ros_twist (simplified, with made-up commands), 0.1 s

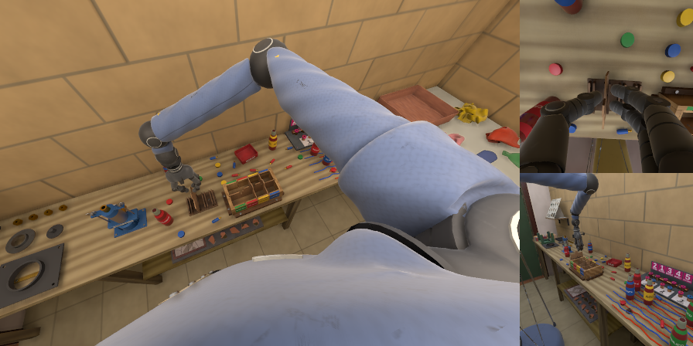R 626 203 929, 0 0 -100, 14 -99 0, 13, tips 0 -18 177, 15 17 178, -15 17 178. Base. Head -15 57. Camera 126 -20 1729, 52 -14 -84, -26 -97 0

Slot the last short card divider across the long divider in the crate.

twist: {linear: {x: 0.000, y: 0.002, z: -0.078}, angular: {x: 0.00, y: 0.00, z: 0.00}}
gripper: {position: 0.013}
thumb: {thumb_x: 0.000, thumb_y: 0.000, thumb_z: 0.000}
index: {index_x: 0.000, index_y: 0.000, index_z: 0.000}
middle: {middle_x: 0.000, middle_y: 0.000, middle_z: 0.000}
cmd_vel: {linear: {x: 0.000, y: 0.000}, angular: {z: 0.00}}
head: {pan: 0.00, tilt: 0.00}
